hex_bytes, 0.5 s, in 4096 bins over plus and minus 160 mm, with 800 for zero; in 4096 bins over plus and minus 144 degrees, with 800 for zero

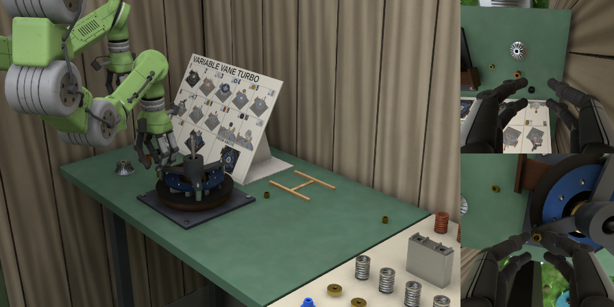R -208 672 1505, 0 100 0, 81 0 -58, 20, tips 19 -18 147, 18 18 147, -18 18 146, -18 -18 147. L -326 588 1766, 0 100 0, -64 0 77, 29, tips 19 23 147, 18 -22 147, -18 -23 146, -18 23 147. Base. Camera 773, -1 40 92, 100 3 0

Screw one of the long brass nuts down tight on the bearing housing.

80384C7FC8007FE6FDD82800800800800800800800800800800800800800800800800800800C59800800800800800800800800800800800800800800800
